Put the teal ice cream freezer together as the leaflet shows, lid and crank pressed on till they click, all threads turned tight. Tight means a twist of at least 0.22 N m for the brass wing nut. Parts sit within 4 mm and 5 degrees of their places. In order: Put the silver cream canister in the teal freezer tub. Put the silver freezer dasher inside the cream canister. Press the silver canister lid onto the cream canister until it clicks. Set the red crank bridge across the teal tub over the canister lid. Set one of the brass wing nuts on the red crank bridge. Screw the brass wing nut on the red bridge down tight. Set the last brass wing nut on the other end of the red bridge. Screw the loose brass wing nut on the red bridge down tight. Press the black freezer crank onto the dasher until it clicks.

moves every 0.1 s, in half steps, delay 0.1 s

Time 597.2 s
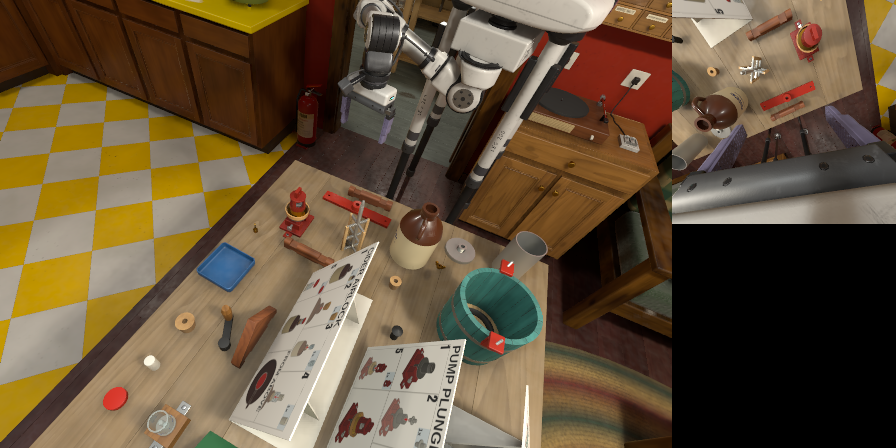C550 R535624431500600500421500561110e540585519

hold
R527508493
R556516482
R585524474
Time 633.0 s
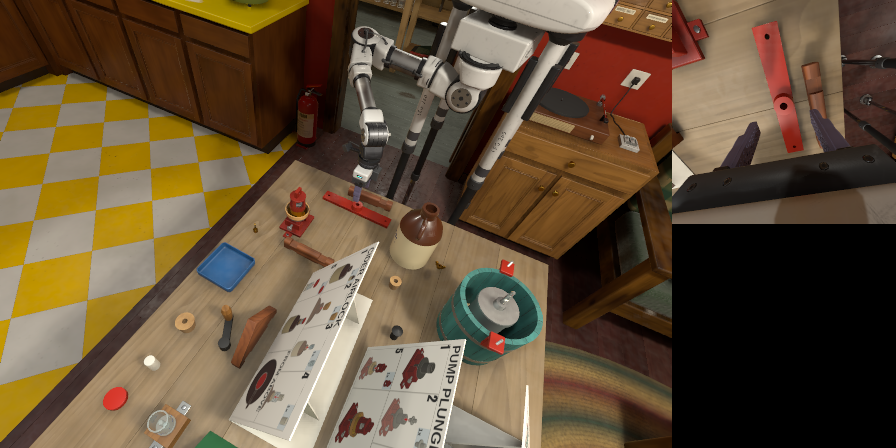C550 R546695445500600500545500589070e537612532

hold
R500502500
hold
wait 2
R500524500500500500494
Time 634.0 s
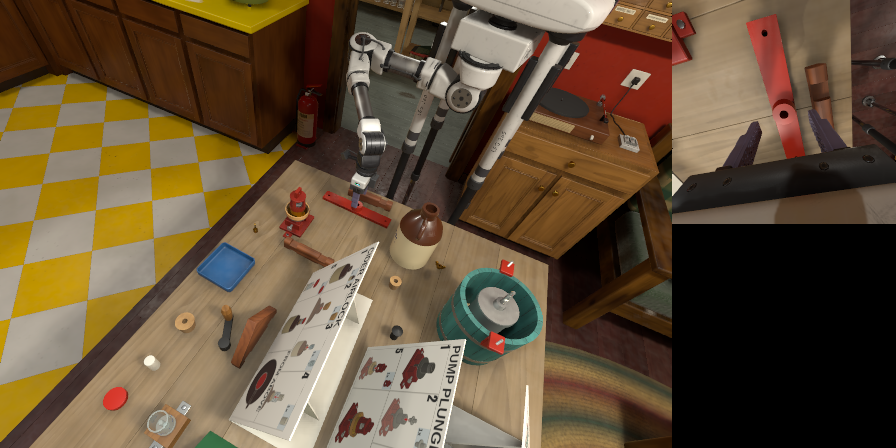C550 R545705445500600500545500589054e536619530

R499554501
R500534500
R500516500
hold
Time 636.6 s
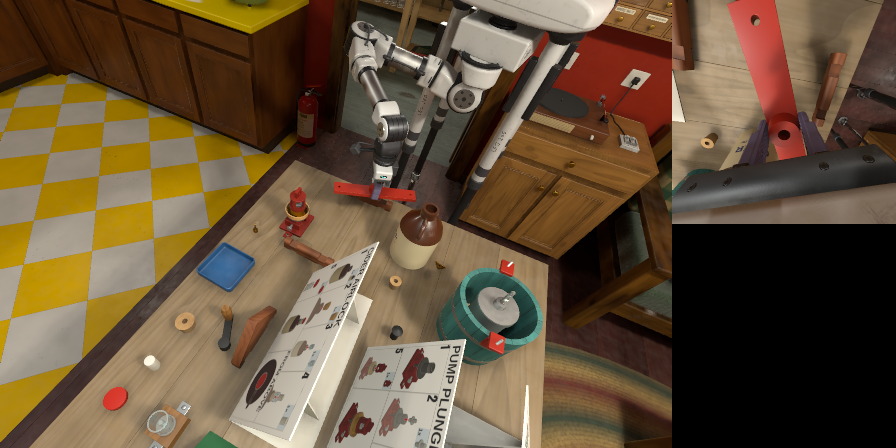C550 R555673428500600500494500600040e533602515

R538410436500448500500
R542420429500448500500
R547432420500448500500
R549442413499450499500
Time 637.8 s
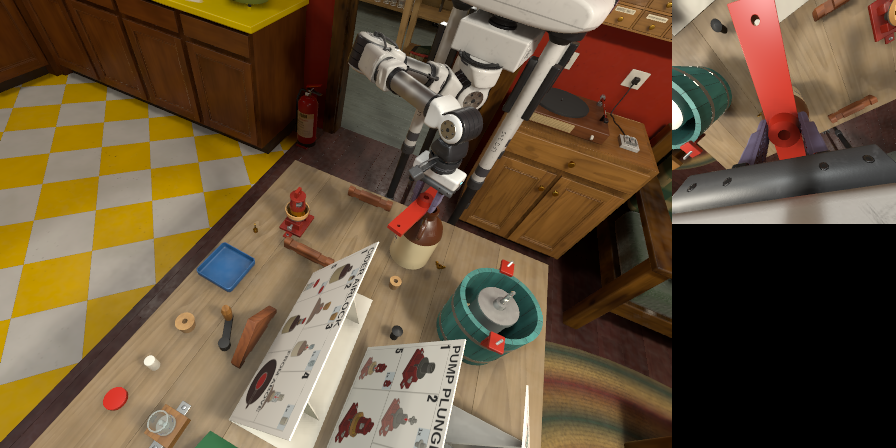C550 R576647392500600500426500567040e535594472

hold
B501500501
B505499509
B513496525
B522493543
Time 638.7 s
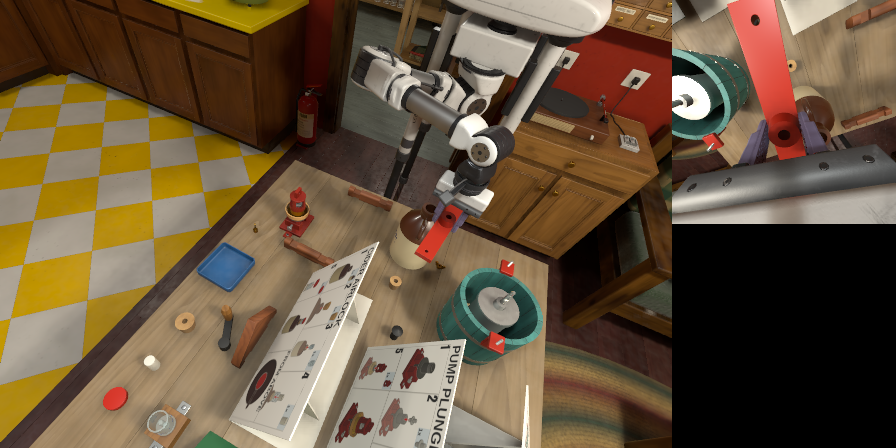C550 R592647372500600500415500553040e538594440

B525492549
B517495533
B508498515
hold
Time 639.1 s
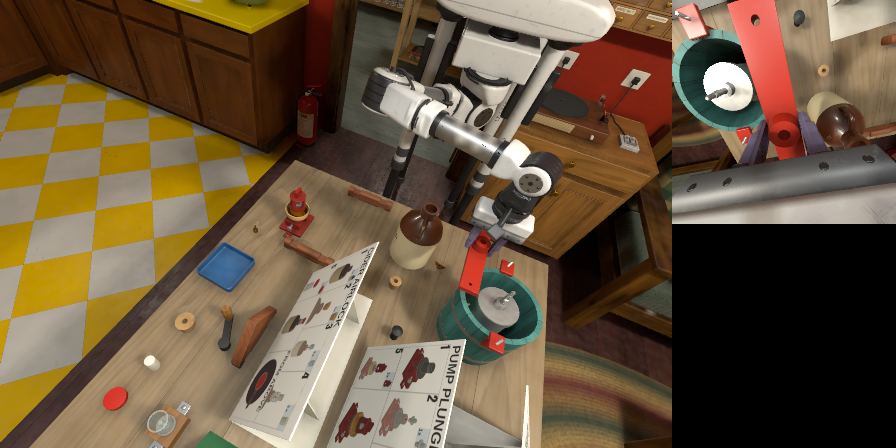C550 R606647359500600500409500542040e543594424

hold
hold
hold
hold
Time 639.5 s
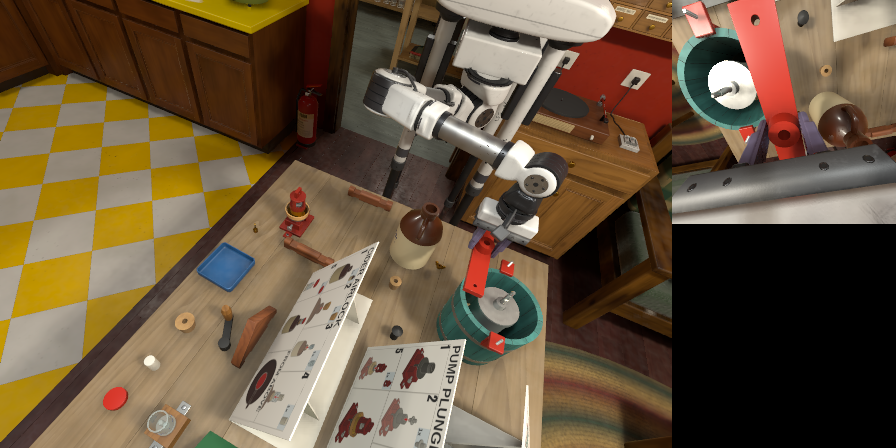C550 R606647360500600500409500542040e543594424

hold
hold
R515492481
R532484459
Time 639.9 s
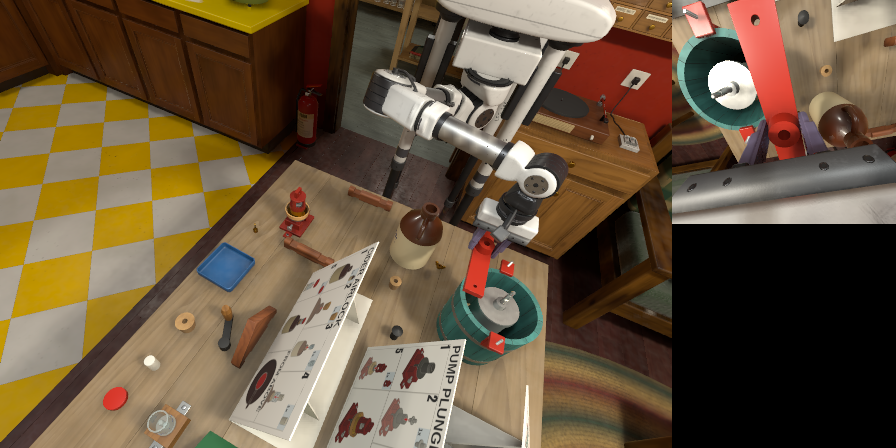C550 R607647358500600500409500543040e543594423

R550476437
R559472426
R561470423
R554474430
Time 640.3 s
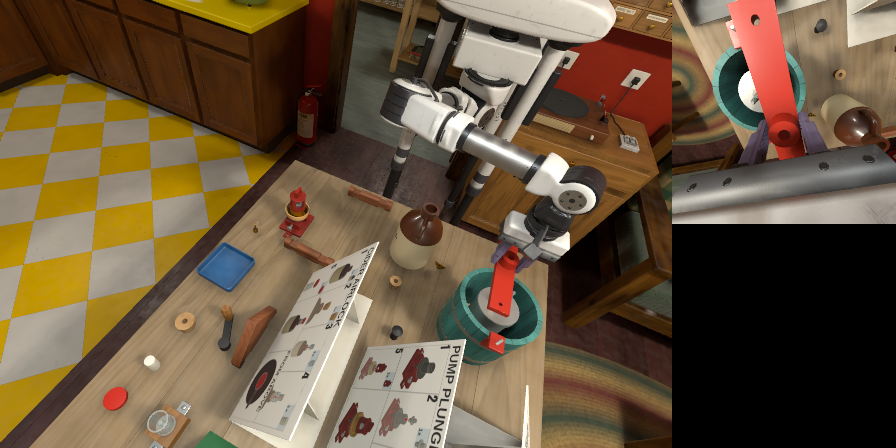C550 R617642344500600501409500542040e555592409

R536492452
R520508474
R506514491499502499500
R501510499
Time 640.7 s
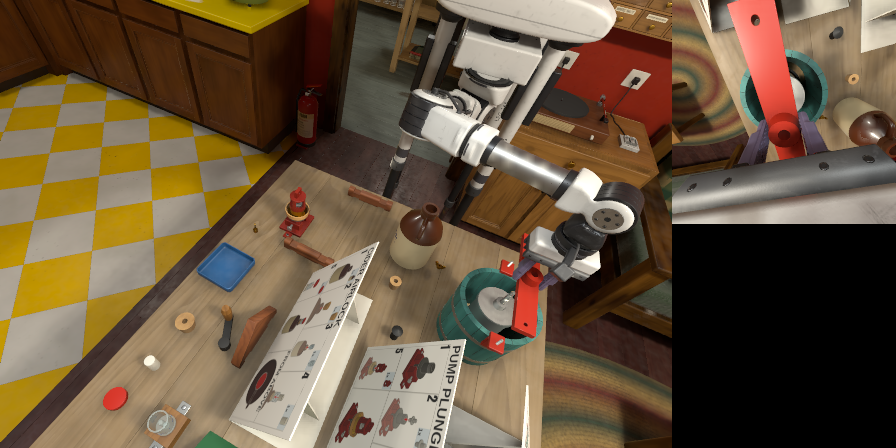C550 R623642337500600500410500543040e561592403

hold
hold
R499498501
hold
hold
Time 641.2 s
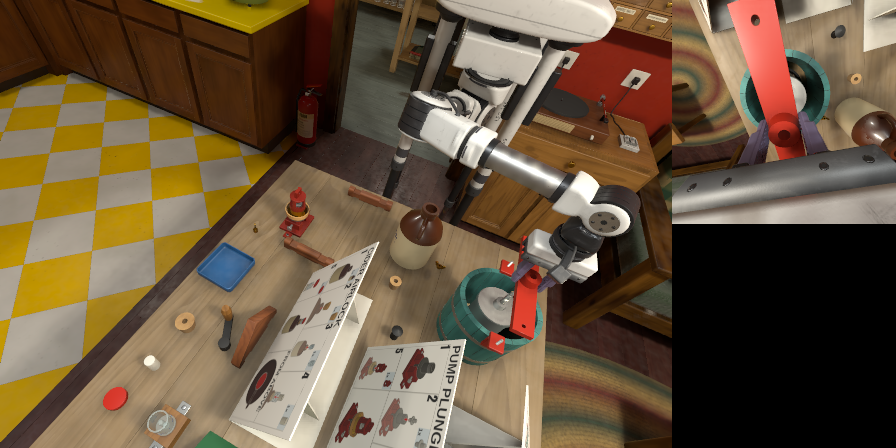C550 R622643337500600500410500543040e560593403

hold
R501520501
R500542503
R500556503
R499554501
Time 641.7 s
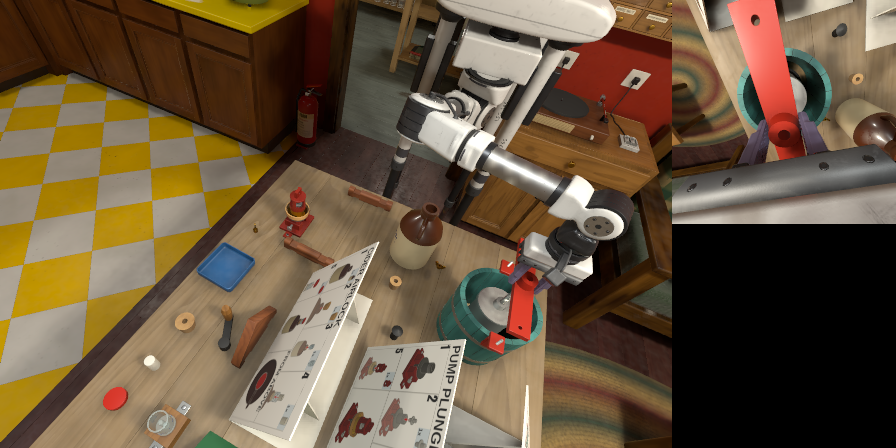C550 R622649338500600500410500543040e559596403

R500552503
R500546500
R500542500
R500536500
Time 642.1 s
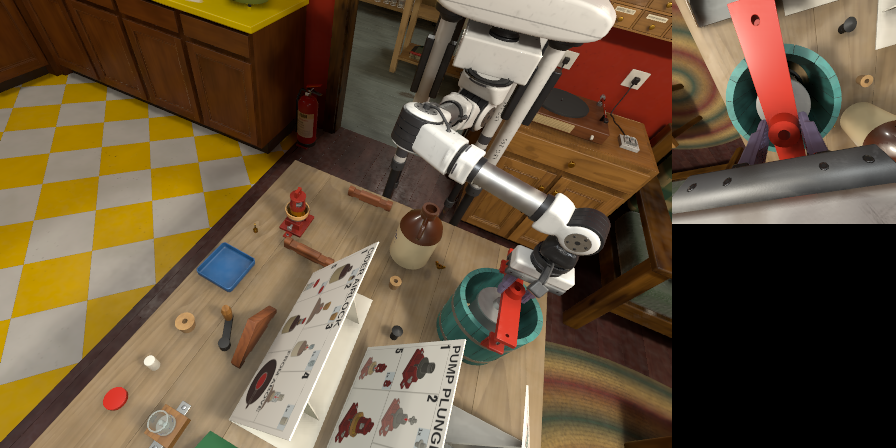C550 R622660338500600500410500543040e558601402

R500534503
R500528500
R500516500
hold
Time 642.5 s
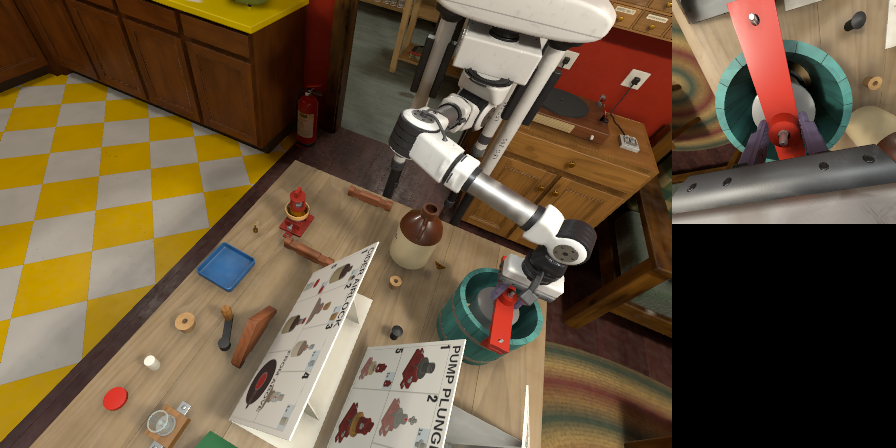C550 R622666338500600500410500543040e558604402

hold
R500508500500500500520
hold
hold
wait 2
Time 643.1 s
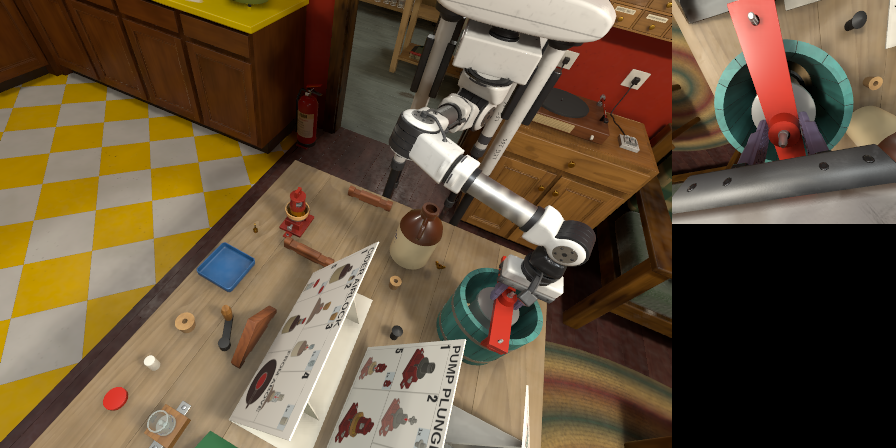C550 R622667338500600500410500543056e558604402

hold
R499482501
R500452500
R499424504499506501500
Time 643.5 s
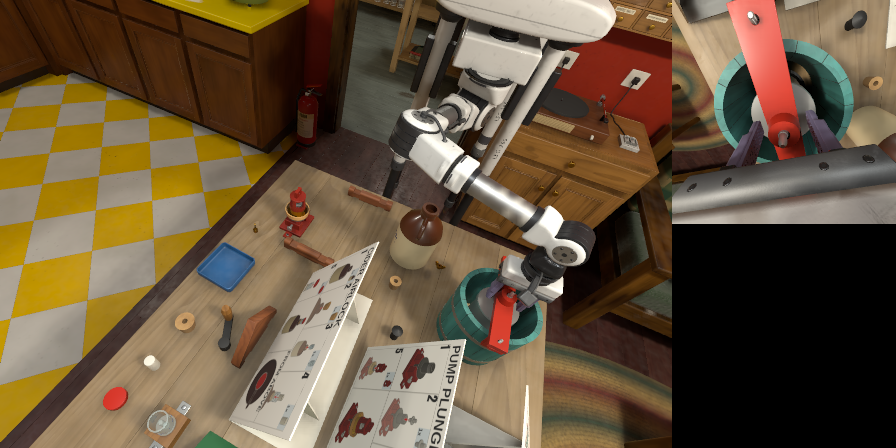C550 R622663338500600500410500543060e558602402

R497408511499520501500
R492424540497534503496
R484458577494546503500
R476490608494552503493
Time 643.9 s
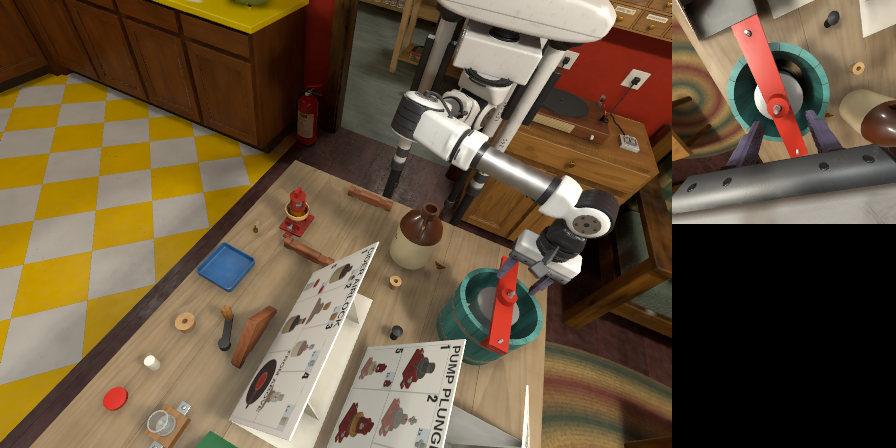C550 R621649346498600497421500561060e555593409

R474502618496554504500e443492570
R476512611499554504500e451502561
R478526599499556504500e461498554
R481544588499556504495
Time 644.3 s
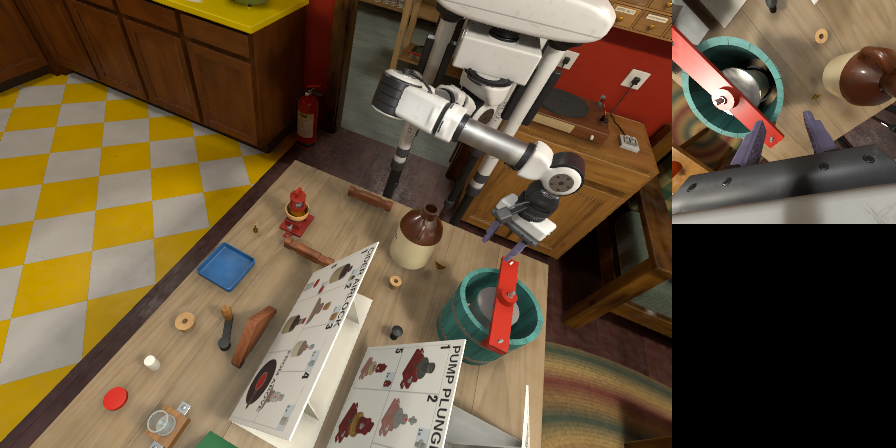C550 R616651368494600496449500586053e545590422

R482560578499554507500
R485578564499554507497e485520513
R489594551500554506500e489534497
R492606543500556506497e496538484
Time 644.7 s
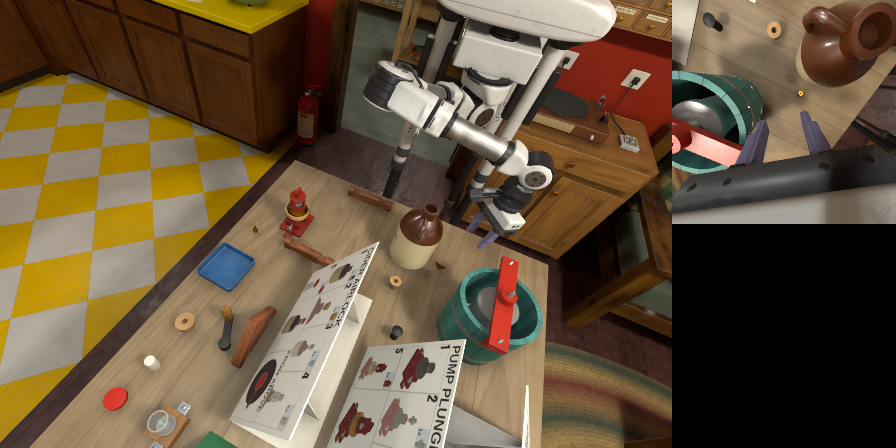C550 R613669382488599499490500599042e542593426

R492612537500554506500
R493614535500552506500
R493614533501548504500
R496604524501538504500
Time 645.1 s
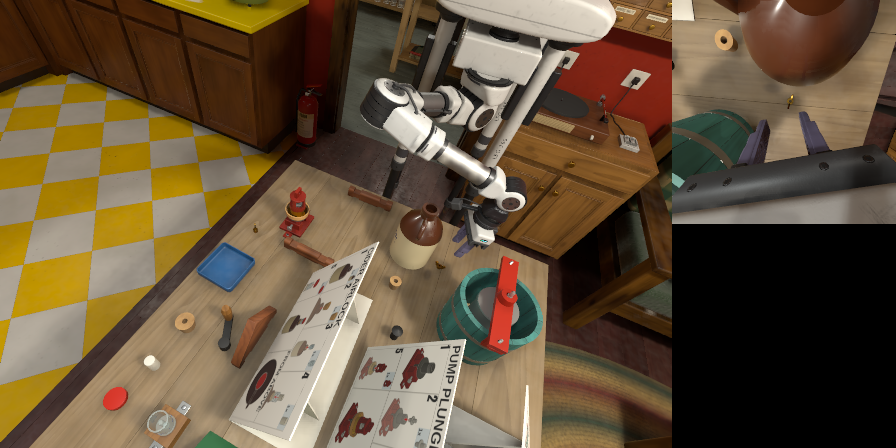C550 R611689389484599504521500598042e542602421

R499586513500520503500
R500560506
R500534500
R500516500500500500500
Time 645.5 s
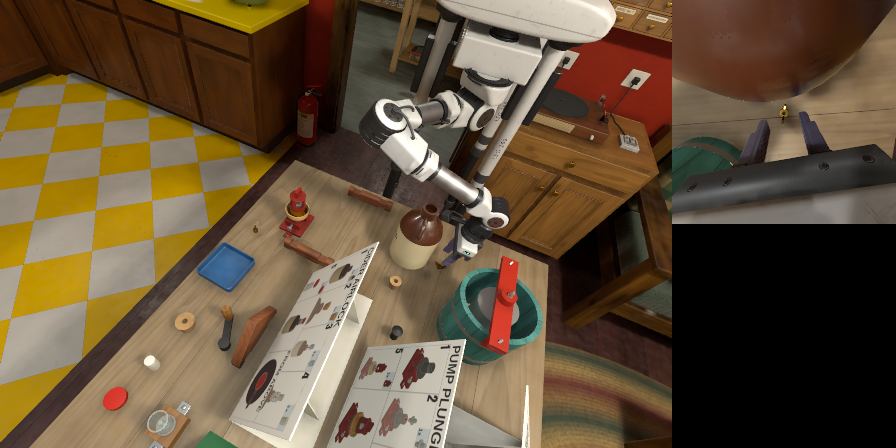C550 R611703390483598505530500595042e543610417

R500506500
hold
hold
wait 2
R500522500500500500491
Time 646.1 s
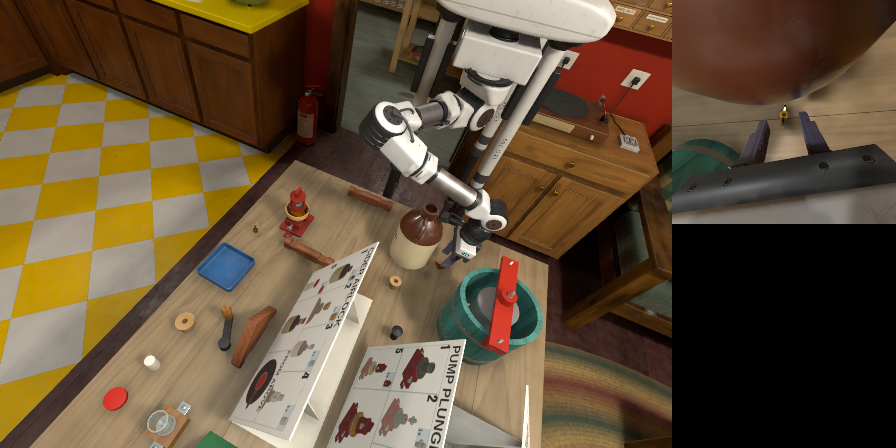C550 R611704390483598505530500595042e543610417

R499542499500500500485
R497552500
R496544499
R499528499
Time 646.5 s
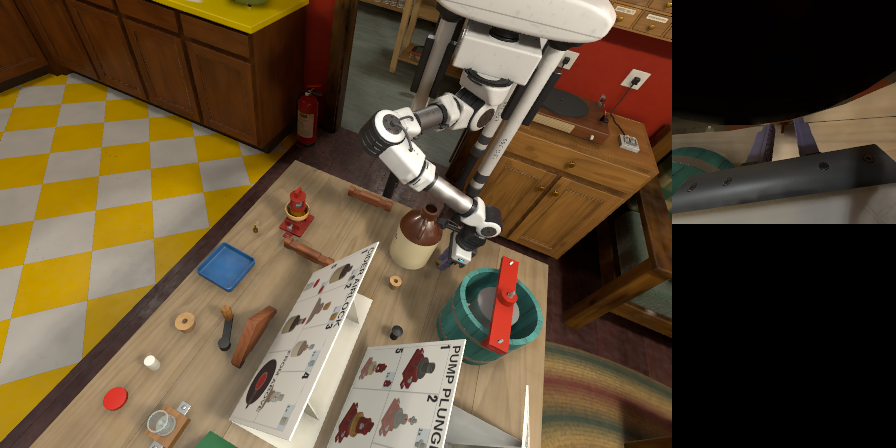C550 R611713390483598505530500595027e544616415

R500512500
R500504500
hold
hold
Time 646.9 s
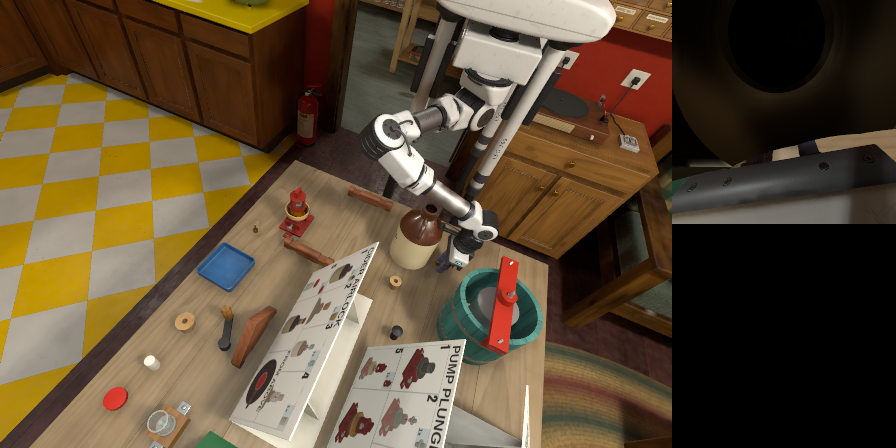C550 R611714390483598505530500595027e544617415

R500500500500500500473
hold
hold
hold
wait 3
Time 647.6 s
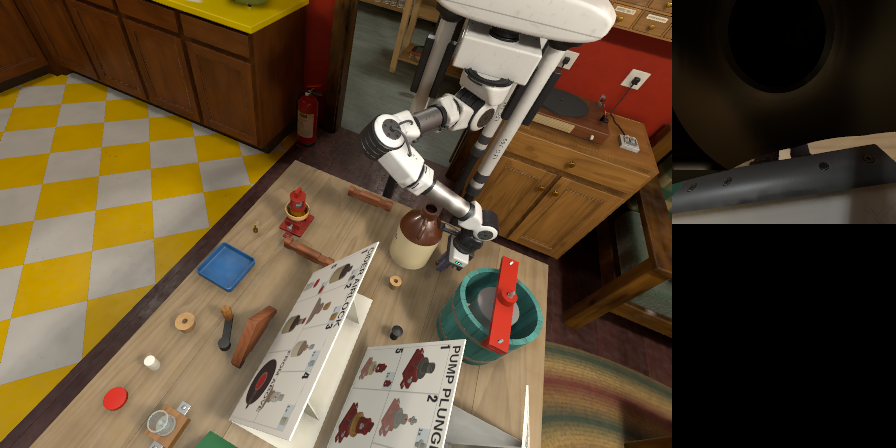C550 R611714390483598505530500595013e544617415

hold
R500470500
R500438500
R499408499
R500394500e489438528
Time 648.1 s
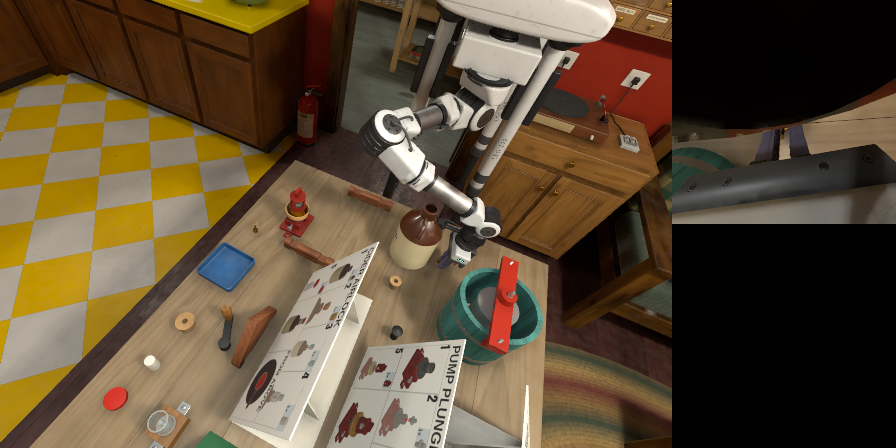C550 R611706390483598505530500595013e543610417

R500386497500502500500
R504386496500508500500
R507386490500516500500
R514386486501526501500
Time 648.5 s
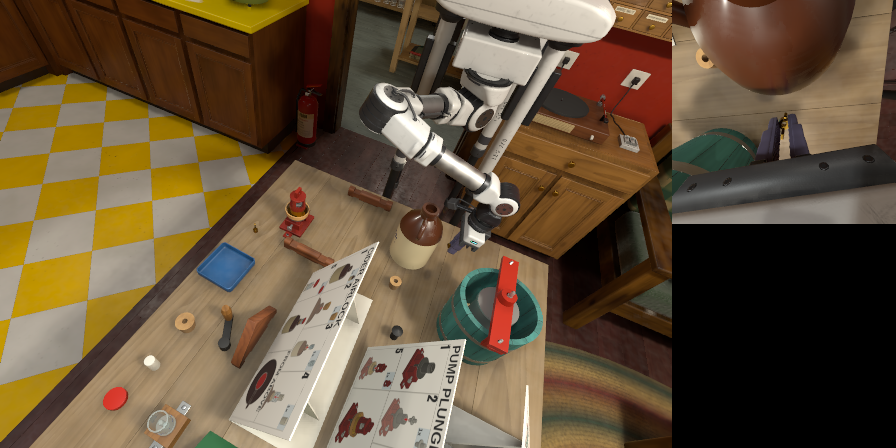C550 R611683389484599505533501594013e542597423

R517386480503532500500e509468503
R520388477501534499500e507488496
R522394474500534500500e513482490
R528406469500536500500e530464481
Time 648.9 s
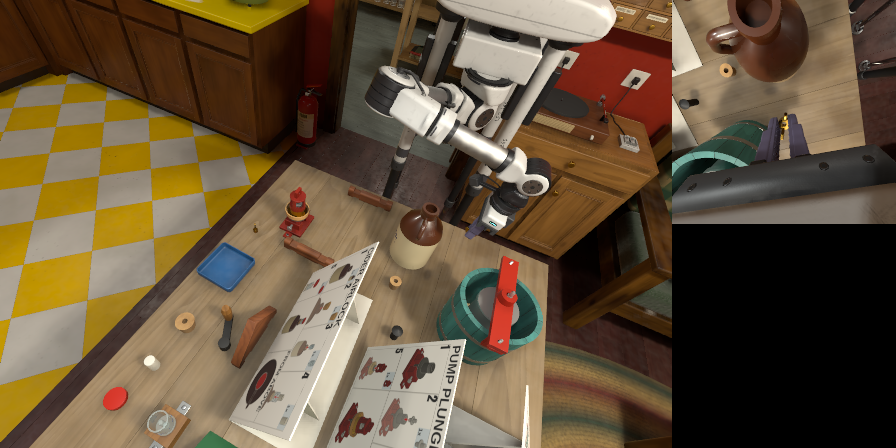C550 R615661386486599509553500585013e544591423

R546436450501536501500
R560468433500534500500
R567496423500532500500e559524417
R564510426500530500500e554540422
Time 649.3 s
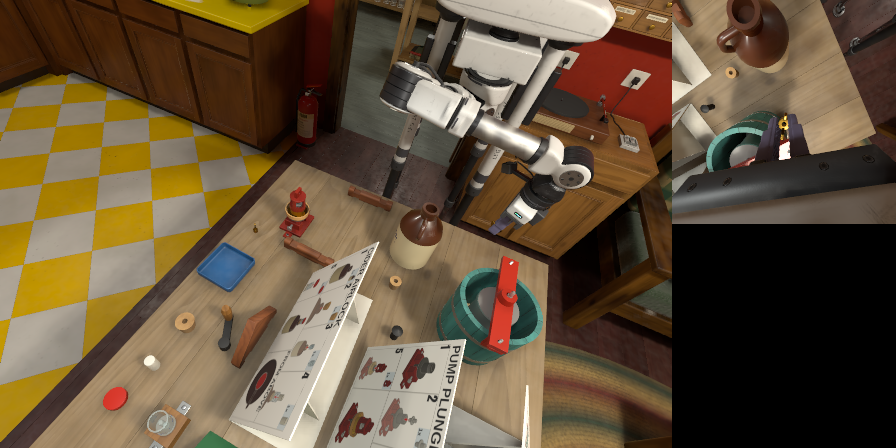C550 R624649375488598512571500570013e555587411

R549518444500524500500
R534516463497516500500
R518510481497508500500
R508504489500504500500
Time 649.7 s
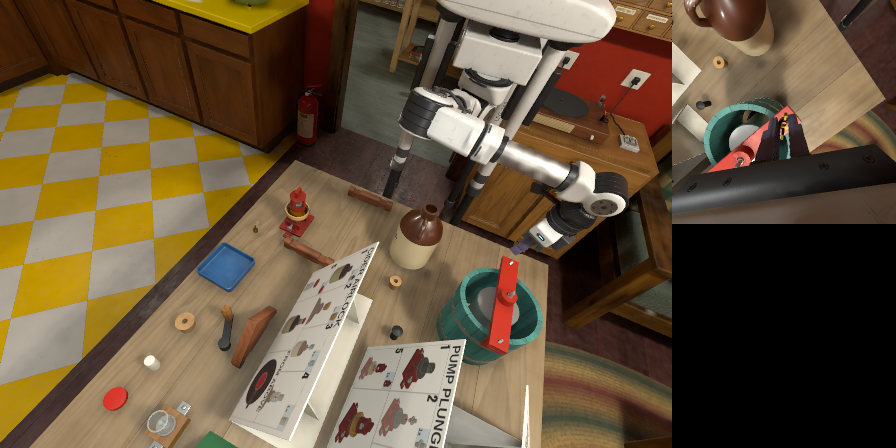C550 R633652365490598514581500559013e562591403

R503502494
hold
hold
R500500500
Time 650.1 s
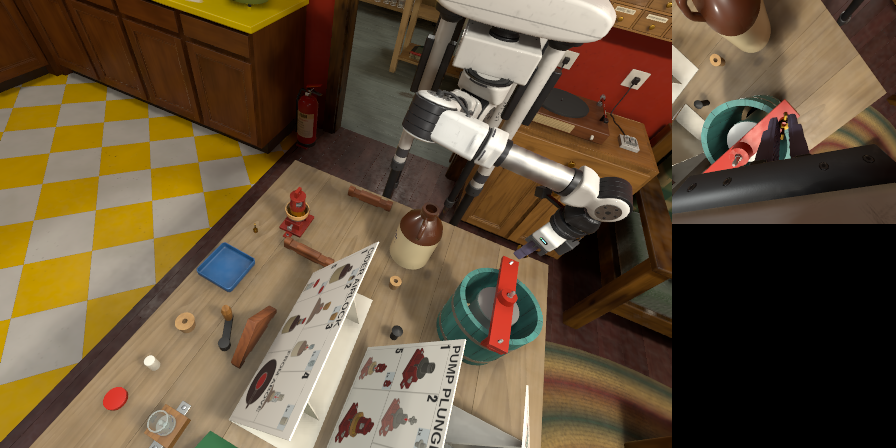C550 R634652363490598514582500558013e563592402

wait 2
R501516501500498500500
R501532501500496500500
R501540501
R500534500
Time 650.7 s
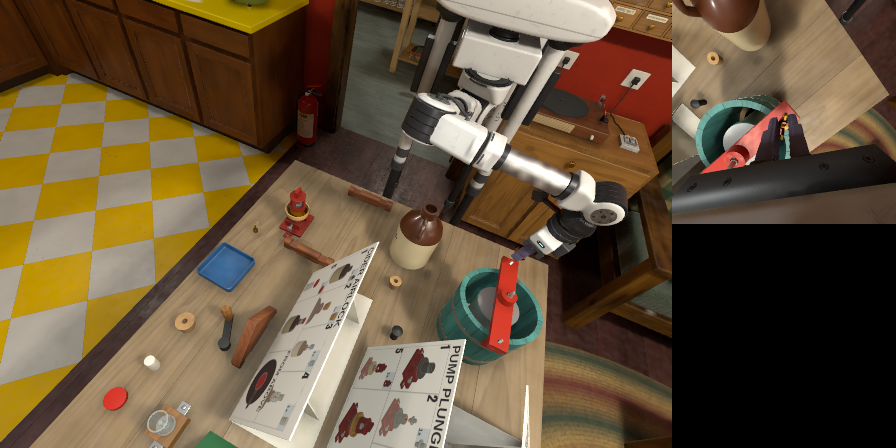C550 R634657364489598514581500559013e562594401

R500528500
R500526500
hold
R501510501
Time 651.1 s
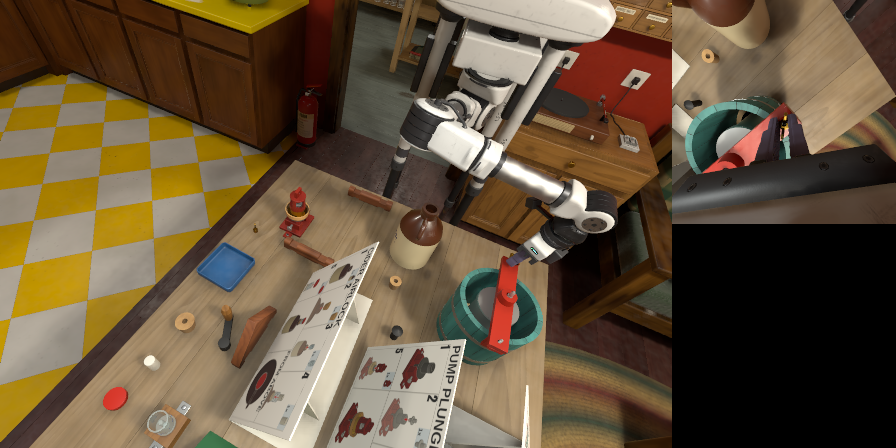C550 R634661364489598514581500559013e562596401

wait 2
R501510501499542499500
R501510501499586499500
R501510501500612500500
R501510501501606499533
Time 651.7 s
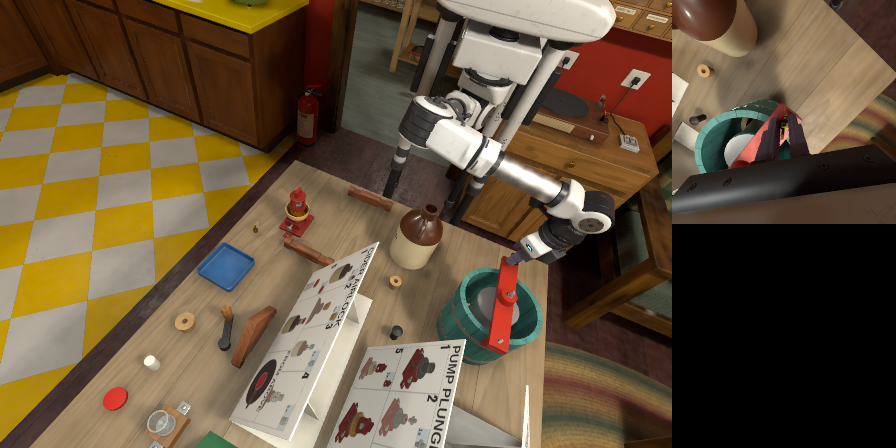C550 R634661364495599516597500526013e560594403

R501510501501570499500
R500510500500530500500
hold
R500498500500502500500
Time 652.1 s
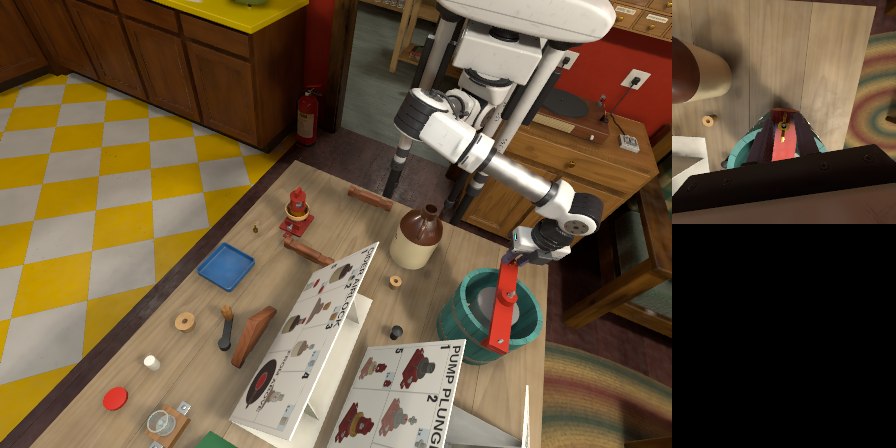C550 R634663364502599517599500485042e559593405

hold
R500498500499504501500
R501494499489526503500e494486511
R501488499480548506500e482494519
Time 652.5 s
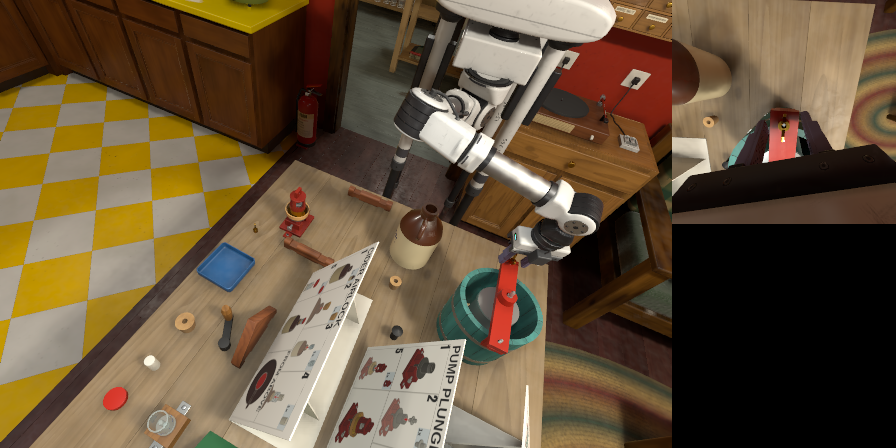C550 R634662364502599516598500483046e558592406

R499484499476558507500e483498517
R499488499480552509500e487510507
R507492493489532506500e501506496
R518498493496512501500e511508486
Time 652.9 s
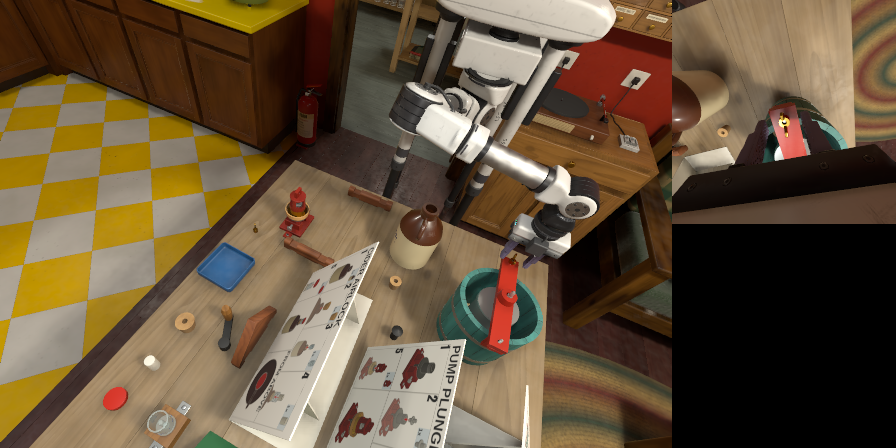C550 R634660363500600501586500448046e556593407

R527500510500498500500
R533500529500490500500
R536500524500486500500
R535500504500484500500
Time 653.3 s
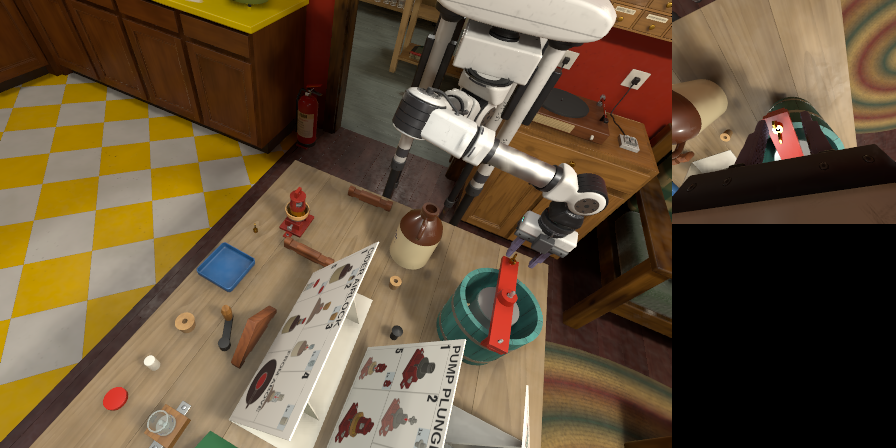C550 R640659366500600500587500450046e559592405

R532502481500486500500
R529502470500486500500
R514502469500486500500
R495500470500486500500
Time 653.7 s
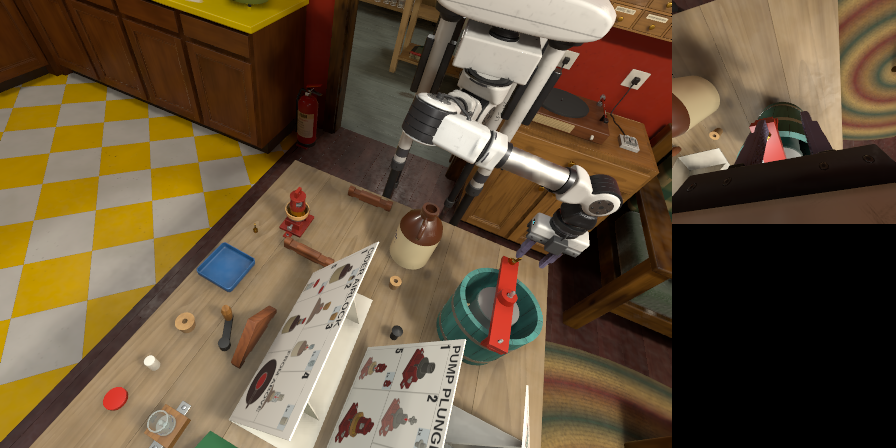C550 R646660362499600500591501459046e564594400

R481500465499486499500
R473500459499486499500
R469500472500486500500
R467502496500486500500
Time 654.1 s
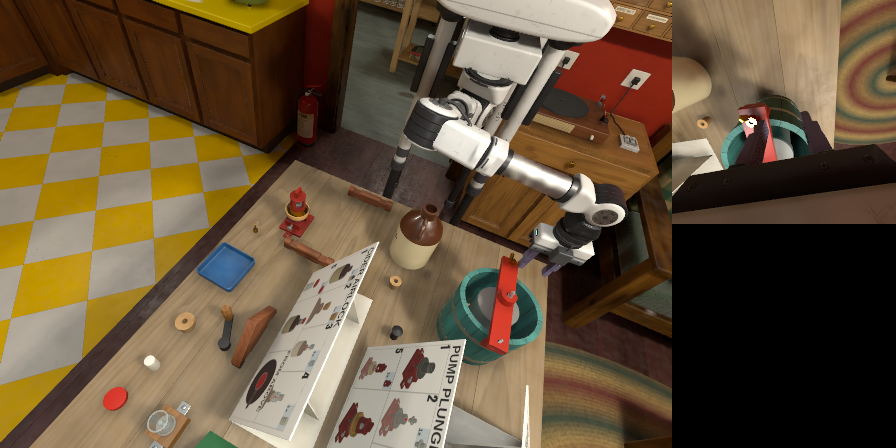C550 R642660356500600500595500468046e563595400

R466500517500486500500
R466500529499486501500
R481500534499486501500
R499500538500486500500
